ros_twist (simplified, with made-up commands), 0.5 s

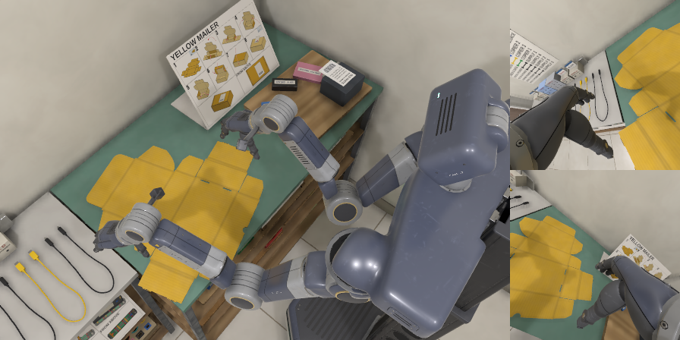R 527 39 1054, 0 0 -100, 100 0 0, 96, tips 15 -12 123, 21 106 124, 4 106 125, -13 107 122, -28 104 102. L 591 430 966, -9 7 -99, -95 -30 7, 96, tips 15 12 123, 21 -106 124, 4 -106 125, -13 -107 122, -28 -104 102. Base. Camera 55 555 2039, 33 -41 -85, -78 -63 0

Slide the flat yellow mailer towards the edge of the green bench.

right_twist: {linear: {x: 0.000, y: 0.000, z: 0.000}, angular: {x: 0.00, y: 0.00, z: 0.00}}
right_gripper: {position: 0.096}
right_thumb: {thumb_x: 0.000, thumb_y: 0.000, thumb_z: 0.000}
right_index: {index_x: 0.000, index_y: 0.000, index_z: 0.000}
right_middle: {middle_x: 0.000, middle_y: 0.000, middle_z: 0.000}
right_ring: {ring_x: 0.000, ring_y: 0.000, ring_z: 0.000}
right_little: {little_x: 0.000, little_y: 0.000, little_z: 0.000}
left_twist: {linear: {x: -0.021, y: -0.060, z: -0.142}, angular: {x: 0.15, y: 0.37, z: -0.05}}
left_gripper: {position: 0.096}
left_thumb: {thumb_x: 0.000, thumb_y: 0.000, thumb_z: 0.000}
left_index: {index_x: 0.000, index_y: 0.000, index_z: 0.000}
left_middle: {middle_x: 0.000, middle_y: 0.000, middle_z: 0.000}
left_ring: {ring_x: 0.000, ring_y: 0.000, ring_z: 0.000}
left_little: {little_x: 0.000, little_y: 0.000, little_z: 0.000}
cmd_vel: {linear: {x: 0.000, y: 0.000}, angular: {z: 0.000}}
